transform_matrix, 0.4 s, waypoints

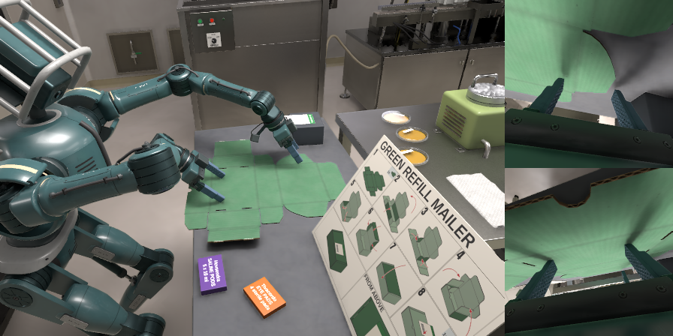R 448 29 18, 71 -1 -70, 1 100 0, 110. L 701 163 30, 50 -5 -86, 2 100 -4, 77. Base. Camera 523 -848 648, 2 84 -55, 100 -6 -5
right matrix: -0.704 0.010 0.710 0.448 0.008 1.000 -0.007 0.029 -0.710 0.001 -0.704 0.018; gripper: 0.110
left matrix: -0.866 0.023 0.500 0.701 0.000 0.999 -0.045 0.163 -0.500 -0.039 -0.865 0.030; gripper: 0.077
base: 0.000 0.000 0.000

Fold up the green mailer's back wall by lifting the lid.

right matrix: -0.730 0.007 0.683 0.449 0.005 1.000 -0.005 0.028 -0.683 0.000 -0.730 0.000
left matrix: -0.865 0.023 0.500 0.704 0.000 0.999 -0.046 0.165 -0.501 -0.040 -0.865 0.024
